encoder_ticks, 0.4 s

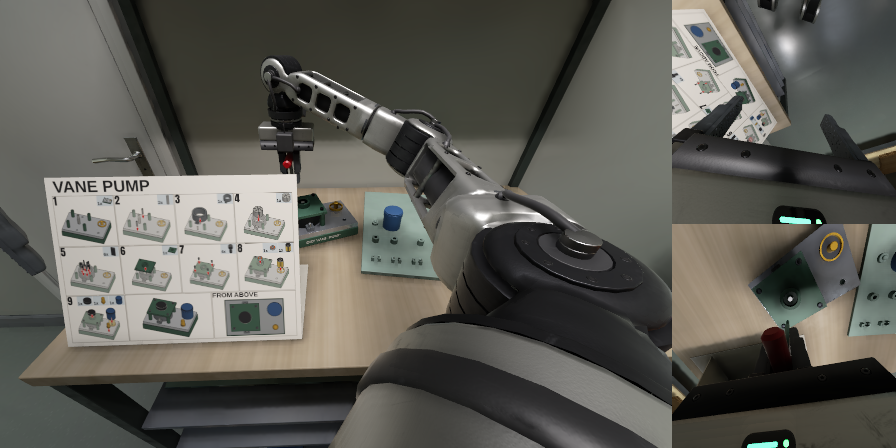R joints 88 57 -66 72 -98 109 64, 502 -419 192, 3 1 -100, -78 -63 -3, 17. L joints 108 18 -76 90 -72 109 -103, 402 39 288, 0 0 -100, 0 100 0, 110. Torso joints 428. Base. Head -52 36. Camera 94 -69 437, 50 -64 -59, -79 -62 0
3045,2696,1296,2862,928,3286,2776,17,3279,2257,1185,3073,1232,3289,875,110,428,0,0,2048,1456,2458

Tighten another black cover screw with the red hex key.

3075,2675,1269,2752,909,3291,2166,0,3279,2258,1185,3073,1232,3289,875,110,428,0,0,2048,1457,2458
